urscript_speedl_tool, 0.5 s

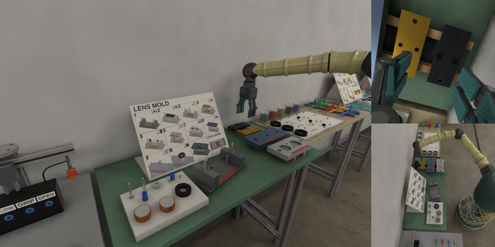R 341 352 996, -1 100 -1, -53 0 85, 70. Camera 475, -1 38 92, 100 2 0

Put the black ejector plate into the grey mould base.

speedl(in_tool([0.000, 0.051, 0.126, 0.00, -0.01, 0.01]), a=5)
rq_move(96)
